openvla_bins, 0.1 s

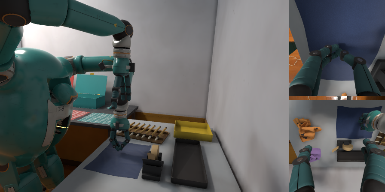R -83 15 656, -4 99 17, 15 -16 98, 126, tips 0 -75 146, 12 74 147, -12 74 147. L -115 240 871, -4 99 16, 97 7 -22, 0, tips 0 5 145, 12 -3 146, -12 -3 146. Base. Camera 420, 5 -99 -17

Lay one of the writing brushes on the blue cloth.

128 128 128 128 128 128 255 128 128 128 128 128 128 128 128 128 128 127 128 128 128 128 0 128 128 128 128 128 128 128 128 129 128 128 128
